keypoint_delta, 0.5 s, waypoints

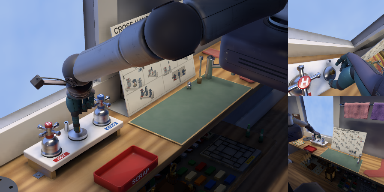R -182 633 1044, 0 100 -1, -17 1 99, 33, tips 15 14 125, 15 81 125, 6 44 74, -10 41 66, -22 40 59. Base. Camera 734, 1 47 88, 100 -1 0

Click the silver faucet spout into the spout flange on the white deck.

R474453466500501514501501488t500507499i500489499m500500501r500500500l501499500 B500500500
